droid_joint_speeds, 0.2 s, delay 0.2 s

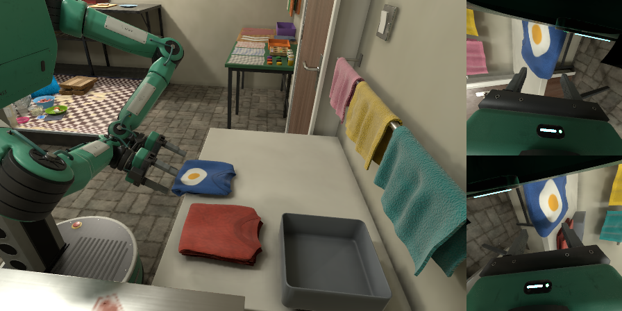R joints 62 18 -118 109 -9 -93 26, 516 -28 27, 88 0 -47, 47 0 88, 72. L joints 67 23 -125 113 -9 -92 32, 514 78 27, 89 1 -46, -46 0 -89, 72. Torso joints 684. Base. Camera 770 -678 571, -7 83 -55, 99 11 3

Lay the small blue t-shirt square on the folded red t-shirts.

[0.01, -0.01, 0.05, -0.20, 0.02, 0.19, -0.02, 0.37, 0.02, 0.00, 0.05, -0.18, 0.03, 0.20, -0.02, 0.35, 0.000, 0.000, 0.000, 0.00]
